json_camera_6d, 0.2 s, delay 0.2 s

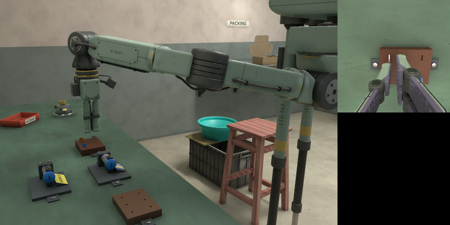R -237 42 918, 1 97 26, 47 22 -85, 7. Camera 1158, 0 -97 -25
{"arm": {"position": [-0.237, 0.042, 0.918], "rotation": [0.880, -0.128, 0.457, 0.475, 0.222, -0.852], "gripper": 0.007}}

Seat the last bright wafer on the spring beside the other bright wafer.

{"arm": {"position": [-0.240, 0.060, 0.929], "rotation": [0.880, -0.125, 0.458, 0.475, 0.225, -0.851], "gripper": 0.009}}
